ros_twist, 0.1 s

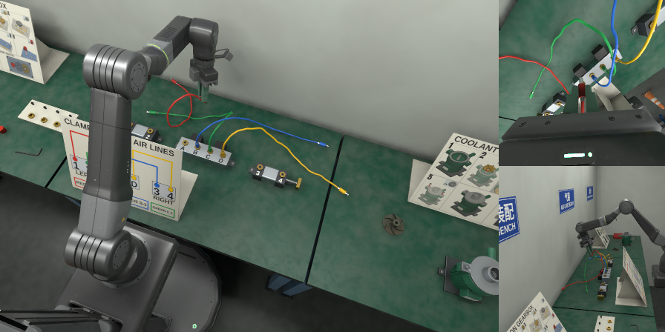R 642 -26 212, -34 0 -94, -58 -79 21, 12. Base. Camera 36 -381 1088, 42 12 -90, 33 -94 3

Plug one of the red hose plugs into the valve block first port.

twist: {linear: {x: -0.197, y: 0.106, z: -0.102}, angular: {x: 0.58, y: 0.66, z: 0.54}}
gripper: {position: 0.000}
cmd_vel: {linear: {x: 0.000, y: 0.000}, angular: {z: 0.00}}
